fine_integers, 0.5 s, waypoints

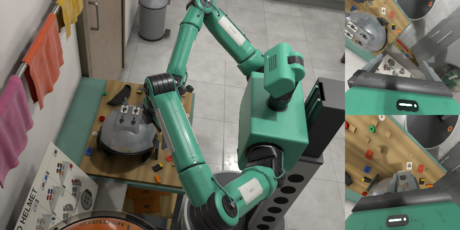R 442 -36 163, -1 0 -100, -78 62 1, 25. L 462 239 415, -1 0 -100, -62 79 0, 110. Base. Camera 388 966 1350, 3 -66 -75, -98 -15 10
44223,-3612,16328,13579,-28199,-72,2514,46216,23949,41526,10241,-29643,-46,11000,0,0,0

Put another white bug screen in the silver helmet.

55014,3451,29602,19854,-24275,-71,2301,46201,23967,41530,10242,-29645,-49,11000,0,-10,-2
